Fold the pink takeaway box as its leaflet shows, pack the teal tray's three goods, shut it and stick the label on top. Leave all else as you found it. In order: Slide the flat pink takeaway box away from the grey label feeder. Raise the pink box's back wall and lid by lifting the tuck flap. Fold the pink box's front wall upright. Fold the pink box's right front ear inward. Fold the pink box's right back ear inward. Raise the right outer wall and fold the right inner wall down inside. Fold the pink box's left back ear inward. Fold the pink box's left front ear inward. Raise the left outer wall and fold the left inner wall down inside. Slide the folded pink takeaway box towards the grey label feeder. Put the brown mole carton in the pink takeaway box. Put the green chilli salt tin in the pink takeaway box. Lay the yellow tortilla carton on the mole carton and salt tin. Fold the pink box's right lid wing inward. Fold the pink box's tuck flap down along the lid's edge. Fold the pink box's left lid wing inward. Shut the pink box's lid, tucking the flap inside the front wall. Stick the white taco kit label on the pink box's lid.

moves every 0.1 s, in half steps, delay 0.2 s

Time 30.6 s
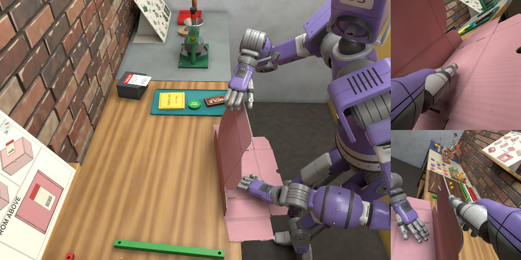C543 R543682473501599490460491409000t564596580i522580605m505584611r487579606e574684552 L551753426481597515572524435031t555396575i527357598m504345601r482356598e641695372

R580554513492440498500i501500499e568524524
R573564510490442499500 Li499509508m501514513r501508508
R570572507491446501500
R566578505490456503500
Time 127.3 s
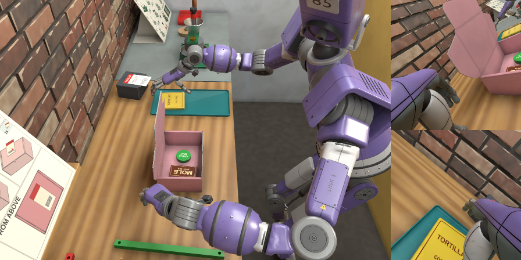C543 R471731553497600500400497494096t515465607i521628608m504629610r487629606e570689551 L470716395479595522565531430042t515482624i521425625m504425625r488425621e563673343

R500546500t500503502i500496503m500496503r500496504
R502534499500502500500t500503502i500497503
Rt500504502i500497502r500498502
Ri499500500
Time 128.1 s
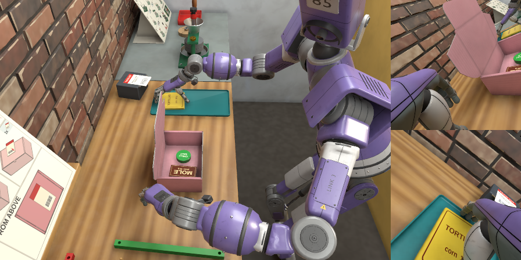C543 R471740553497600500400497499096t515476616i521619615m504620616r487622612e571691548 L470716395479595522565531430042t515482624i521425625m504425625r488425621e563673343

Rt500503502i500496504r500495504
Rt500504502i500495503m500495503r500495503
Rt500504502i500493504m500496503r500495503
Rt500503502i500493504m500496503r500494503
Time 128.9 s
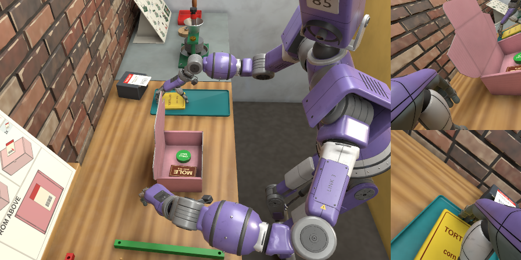C543 R471740553497600500400497499096t515477618i521613620m504611623r488612619e571691549 L470716395479595522565531430042t515482624i521425625m504425625r488425621e563673343

Rt500508503i500493504r500498501
Rt500512504i500491504m500498499
Rr500497501
Ri500491503m500496501
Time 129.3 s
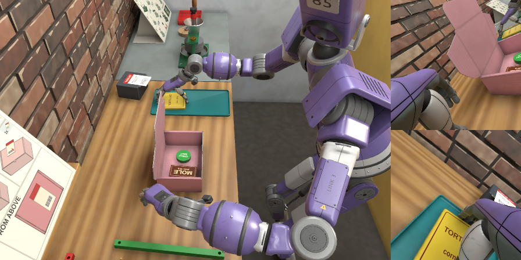C543 R471740553497600500400497499096t515480619i521612621m504611623r488611619e571691548 L470716395479595522565531430042t515482624i521425625m504425625r488425621e563673343

hold
Rt499507502r500496501
hold
R500496500
R500484500
R504462495500494500500
R513436483500486500500t497507502r500497501
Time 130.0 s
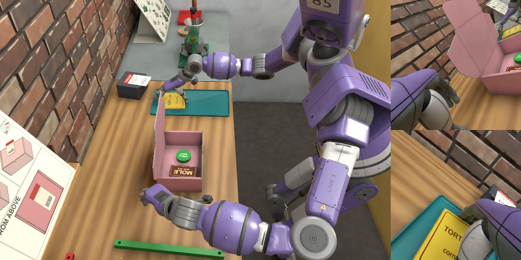C543 R471739553498600500400498499096t516481619i521612621m504611623r488611619e571691549 L469716395479595522565531430042t515482624i521425625m504425625r488425621e563673343

R532430460500472500500
R552442436500452500500
R567454418500438500500e542488526
R574458409498430501500
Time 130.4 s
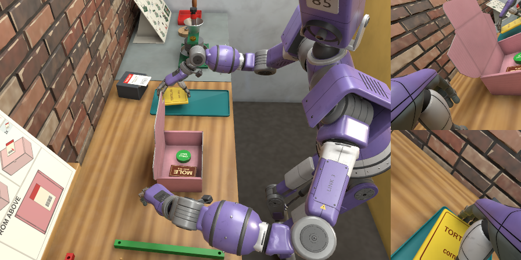C543 R478727545498600500402498479096t515481619i521612621m504611623r487611619e575688554 L469716395479595522565531430042t515482624i521425625m504425625r488425621e563673343

R572460403497430499500
R564464401499430498500
R545474396499432498500
R523484386499432498500
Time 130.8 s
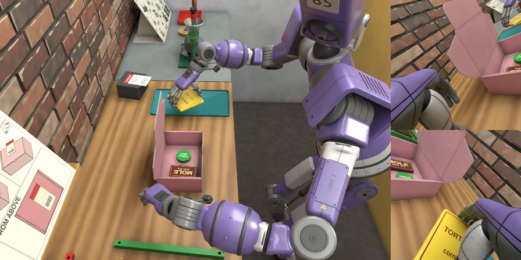C543 R492719526498600499423498436096t515481619i521612621m504611623r487611619e581685559 L470716395479595522565531430042t515482624i521425625m504425625r488425621e563673343

R506492375497430499500
R501494373497430499500
R498496373499438498500
R491498377500454500500t497506502m501495501r501496501
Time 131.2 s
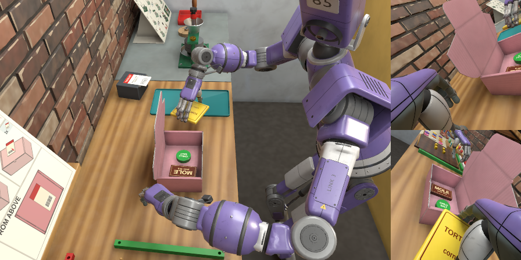C543 R496717499499600498468498405096t515481619i521612621m504611623r487611619e568687552 L469716395479595522565531430042t515482624i521425625m504425625r488425621e563673343

R482502378498472501500
R475506373498488501500
R471508375
R471508378t499508502i500493502m500497500r500498501
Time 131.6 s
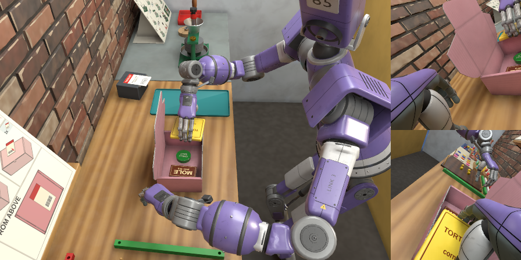C543 R493717476500600497485498401096t514480619i521611622m505610623r488610619e554689537 L469716395479595522565531430042t515482624i521425625m504425625r488425621e563673343

R477506404
R489502451
Rt500506502m500495501r500495502
hold
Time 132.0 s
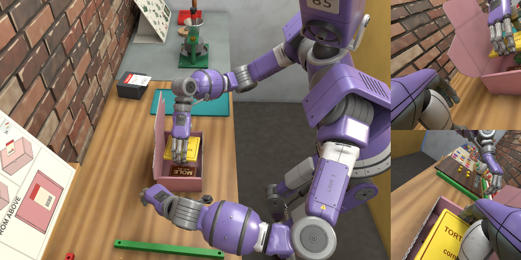C543 R488719457500600498485498401096t514481619i521612621m505611623r488611619e546690524 L469716395479595522565531430042t515482624i521425625m504425625r488425621e563673343

hold
hold
R494528501500492500500
R489556502500484500500
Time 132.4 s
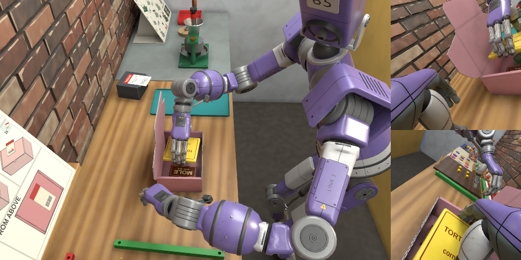C543 R489719457500600497485497401096t516480619i521611621m505611623r488610620e547690524 L469716395479595522565531430042t515482624i521425625m504425625r488425621e563673343

R494570501
R497564499
R501550502
R500534500
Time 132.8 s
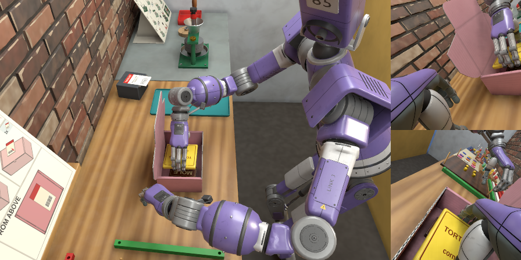C543 R487733457500600497492497400096t516480619i521611621m505610623r488610620e547692522 L470716395479595522565531430042t515482624i521425625m504425625r488425621e563673343

R500516500
hold
hold
hold
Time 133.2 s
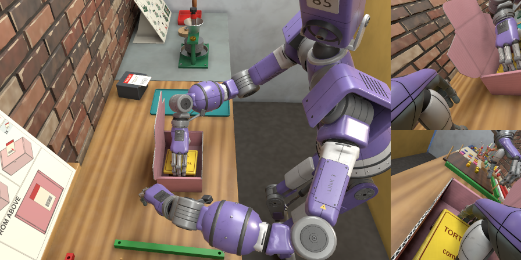C543 R487736457500600497492497400096t516480619i521611621m504610623r488610620e548693521 L470716395479595522565531430042t515482624i521425625m504425625r488425621e563673343

R500498500t499503501i500496502m500498501r500498501
R500496500t501500500i500500501m500499500r500500501
R500492500t500499499i500501499m500501499r500501499
R500484500t500498499i500501499m500502499r500501499
R500466500t499498498i500504497m500502498r500502498
R501448502t499497498i500508495m500503498r500503498
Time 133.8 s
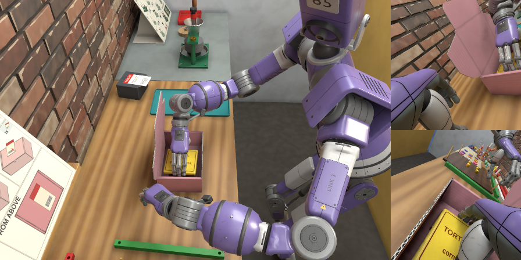C543 R487735457500600497492497400096t516479618i521612622m504612622r488611620e548693521 L470716395479595522565531430042t515482624i521425625m504425625r488425621e563673343

R505424516498504501500t500494496i500510493m500508494r500508494
R508412537497508502500t498496497i500509493r500508494
R512430579495518503500t500498498i500506495
R512458614490528503500i500501498e557506580
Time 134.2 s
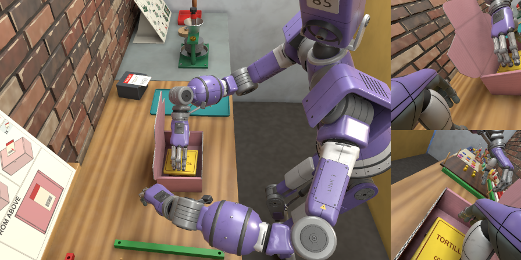C543 R488720461499600496489496401096t515473615i521619617m504619617r488619614e547690526 L469716395479595523565531430042t515482624i521425625m504425625r488425621e563673343

R514476632489532504500
R512478637487534505500
R509480635489534504500t499500500
R502488636489534504500
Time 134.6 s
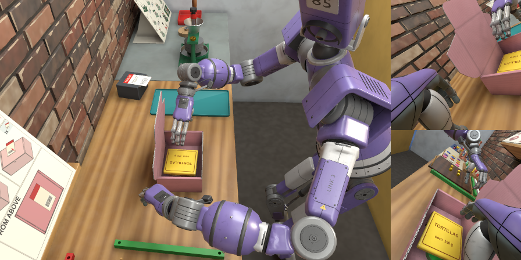C543 R490713482494599490472489405096t516473614i521620615m504621616r488621612e561690543 L470716395479595523565531430042t515482624i521425625m504425625r488425621e563673343

R500492635489532504500 L498500497
R491496636489532504500 L492498486
R460506620490534506500 L474494448
R426516598490532506500 L458492418
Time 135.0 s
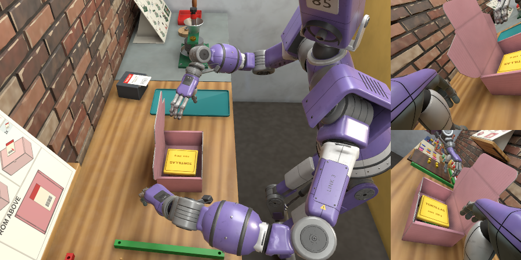C543 R489710514487598483448478417096t515473614i521620615m504621616r488621612e575687556 L469715394479595522564531430042t515482624i521425625m504425625r488425621e563673343

R406520589490532506500 L464494433
R411518577491530505500
R444514547495520503500 L501500497500500500500
R480506517
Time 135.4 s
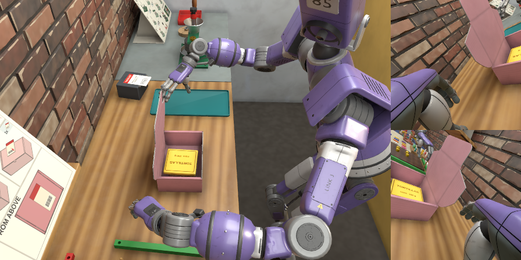C543 R472714532479595479432470433096t515473614i521620615m504621616r488621612e569686554 L463714382479595523565531430042t515482624i521425625m504425625r488425621e559673345

hold
hold
hold
hold
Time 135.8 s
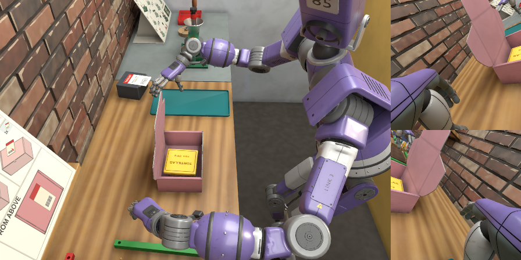C543 R470714535477595479430469436096t515473614i521620615m504621616r488621612e567686553 L463714382479595523564531430042t515482624i521425625m504425625r488425621e560673345

Lt505498500i501495501
Lt529483498i502480500m500487503r500495501
Lt549462486i503459492m500462501r499480501
Lt546444469i504445477m500441489r497459495
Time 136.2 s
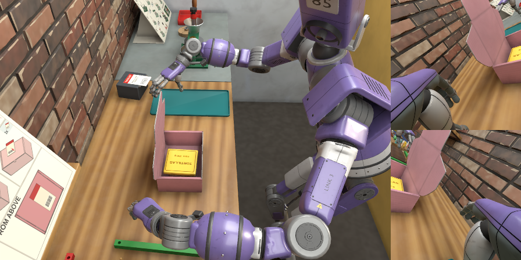C543 R470714535477595479430469436096t515473614i521620615m504621616r488621612e567686553 L463714382479595523564531430044t525478625i522417626m504421627r488423622e560673345

Lt518437457i504459477m500447480r496447483
Lt491450463i502479484m500464478r497460481
Lt484473480i501491491m500483486r498480487
Lt491491494i501494494m500492492r499490491
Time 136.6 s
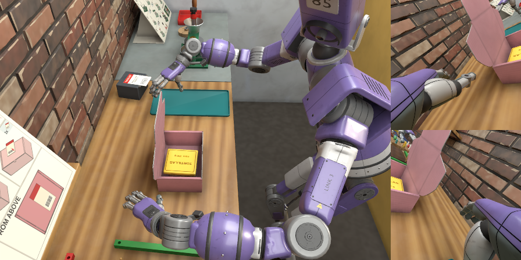C543 R470714535477595479430469436096t515473614i521620615m504621616r488621612e567686553 L463714382479595523564531430033t568407581i526363603m504355610r484367609e560672345

Lt494497499r499493493
Rt505503502i500502500 Lr499495494
Rt532523507i502508496m500506500r499502499 Lt498499500
Rt557553499i504515490m500517497r498509497 Lr500499499
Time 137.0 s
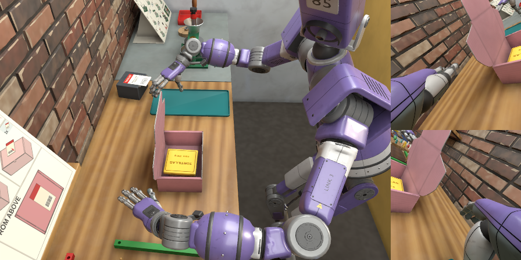C543 R470714535477595479430469436096t516473615i521621615m504621616r488621612e567686553 L463714382479595523564531430030t556397575i527357597m504347602r482356598e560672345

Rt558580480i505518486m500523493r497514493
Rt526592461i503512489m500524487r496518488
Rt486580459i502507492r497512491 Lt500500499
Rt472547477
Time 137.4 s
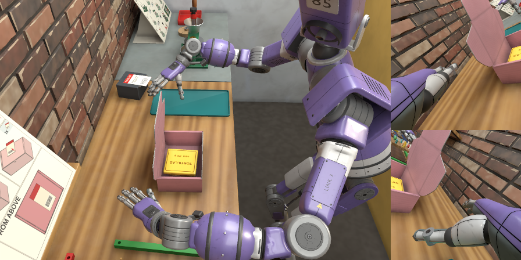C543 R470714534477595479430469436073t586556597i526640601m504647608r484637605e567686553 L463714382479595523564531430030t556397575i527357597m504347602r482355597e560673345

Rr499504497
Rt488506500
R500500496 L527506507500508500500
R502500487r500501498 L579514518500520500500
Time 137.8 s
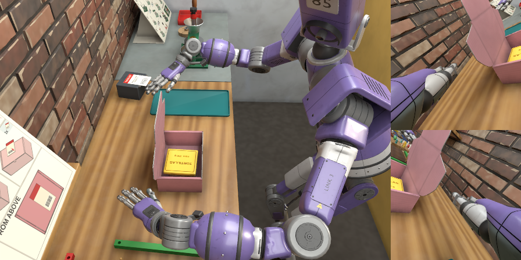C543 R470714535477595479430469436031t559603574i527643597m504653602r482645598e567686553 L463714382479595523564531430030t556397574i527357597m504347602r482355597e560673345

R503502482 L619522527500528500500
R505502481499500503500t501500500 L635524531500530500500
R502502480r500501498 L615526548502530499500
R502502480t499500500 L580530571504528500500e526506496
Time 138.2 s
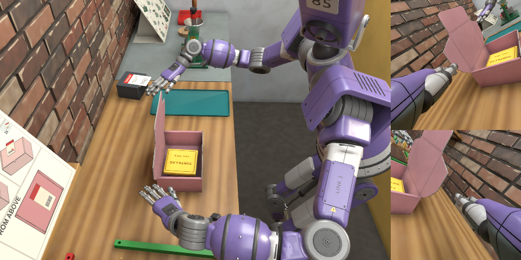C543 R470715531476595479430469436030t557604574i527643597m504653602r483643600e568687552 L487718388483595526550531419030t556397574i527357597m504347602r482355597e573670338

R502502480 L545536599507526500500e496534521
R503502482 L518538620508524502500t499499500e473558544
R503502482 L504538631509522504500e459570560
R502504480501500502500 L499538634509522504500e455570569
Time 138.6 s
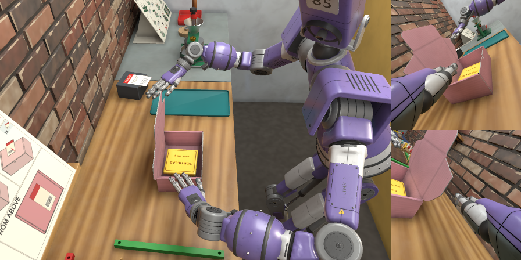C543 R471715527476595479430468436029t555604574i527643597m504653602r483642601e569688552 L495726410487594533534535413030t556396574i527357597m504347602r482355597e574676341

R502502480 L493544612508518502500e459560571
R502500480 L486560581507512503500t501501500e465552570
R503502482 L484564540504506502500
R505502481 L490550515t500500501
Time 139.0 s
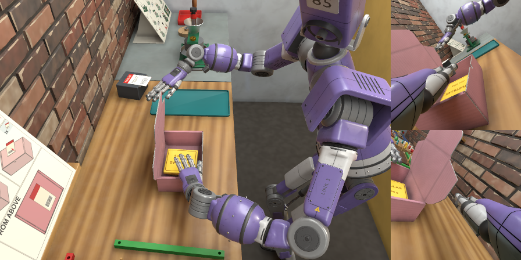C543 R471715524476595480430468436029t555604574i527643597m504653602r483642601e570689551 L493734429490592539524540411029t555396574i527357597m504347602r482355597e566689356

R502500485 L497528502
R500502493498500501500
hold
hold
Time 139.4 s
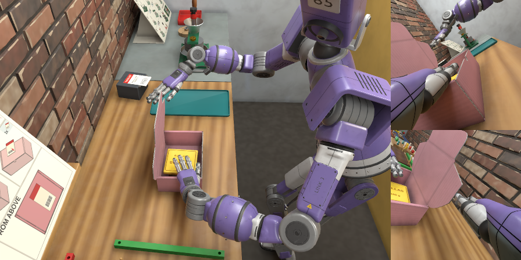C543 R472715521475595479431468436029t555604574i527643597m504653602r483642601e571690550 L492739432490591540523541412030t557396574i527357597m504347602r482355597e564691360

R497500499 Lt498499500
hold
Lt497499501
R496500500 Lt497500501
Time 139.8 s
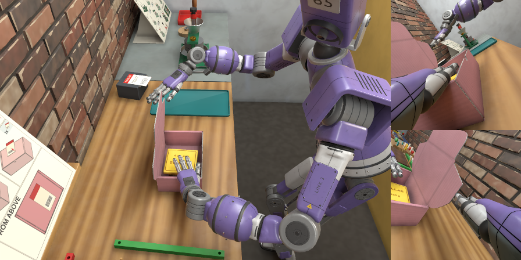C543 R472715521475595479431467436029t555604574i527643597m504653602r483642601e571690550 L493739432490591540523541412030t558396574i527357597m504347602r482355597e564691359

Lt496499501
Lt495498501
Lt492498501
Lt495499501
Lt493498501
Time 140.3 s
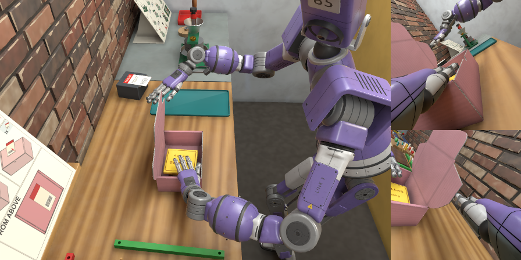C543 R472715521475595479431467436029t555604574i527643597m504653602r483642601e571690550 L493739432489591540523541412030t557396574i527357597m504347602r482355597e564691359

R498502497 Lt495498500
R505502481 Lt496499500
R515502467 Lt500501500
R541502471e540516501 Lt501501500
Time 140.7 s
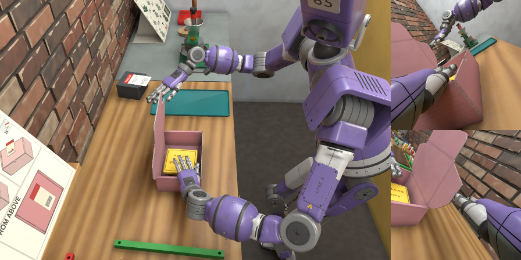C543 R472716519475595479431467436029t555604574i527643597m504653602r483642601e571691550 L492739432489591540523541412028t552395574i527357597m504347602r482355597e564691359

R566506481e566516509 Lt500501500
R575510485500502500500 Lt501500500
R567510479500504500500 Lt502501501
R556506469 Lt503501501
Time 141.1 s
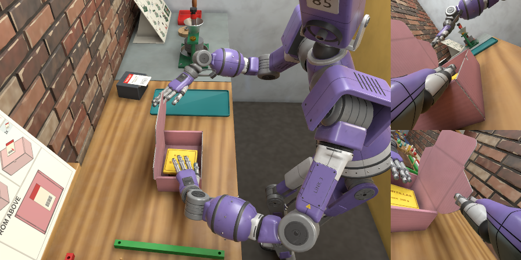C543 R484716515475594479430467436029t555604574i525643597m504653602r483642601e582693551 L492739432490591539523541412029t551395574i527357597m504347602r482355597e564691359

R546500463502502499500i503500500
R532496464
R526494466500502500500i504501500
R523496461500504500500
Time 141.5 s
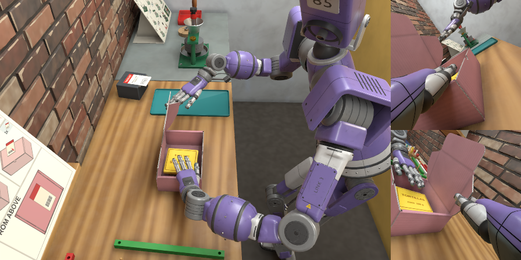C543 R494717509474595480428468438029t555604574i525643598m504653602r483642601e592695551 L492739432490591540523541412029t554396574i527357597m504347602r482355597e564691359

R521498453500508500500i505502498
R518498440500514500500i505500500
R514496438500518500500i505499501e513538443
R504498465i505498501 Lt501500500
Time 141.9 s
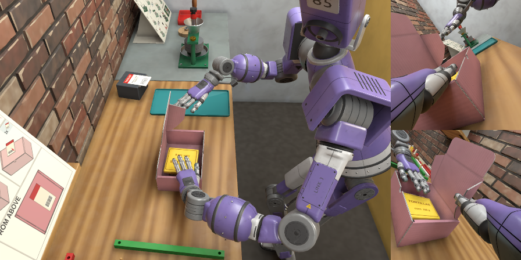C543 R498716501474595481425468443029t555604574i525643598m504653602r483642601e596699546 L492739431490591540523541412029t554396574i527357597m504347602r482355597e564691359

R494500501501498502500i504503496
R490506553500484500500i503504495 Lt502501500
R490504585500476500500i502503495 Lt502501501
R491482578498478504500i500503496
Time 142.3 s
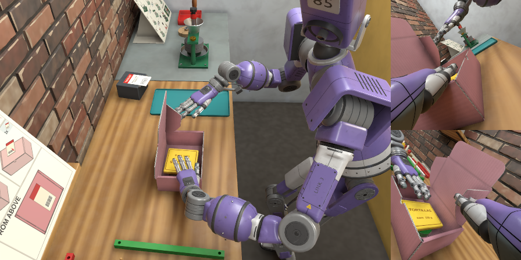C543 R499716499473594482424467444030t555604574i530644597m504653602r483642601e596699545 L492739432490591540523541412029t555396574i527357597m504347602r482355597e564691359

R494456541495482508500i498500499
R490424495491480512500i497499502e475484517 Lt499500501
R482402459489476516500
R476396437487476517500i499499502 Lt499500501
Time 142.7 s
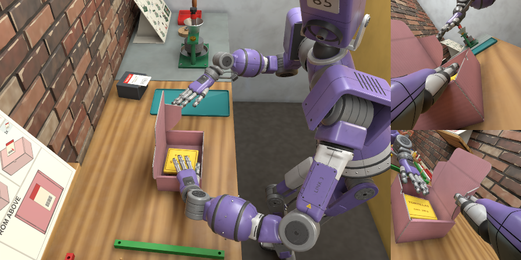C543 R497707508471592474435461435030t555604574i528645595m504653602r483642601e594691555 L492739432490591540523541412030t558397574i527357597m504347602r482355597e564691359

R468402428489480513500 Lt498499500
R453420414493488509500
R439438402 Lt497499500
R435458399e394506440
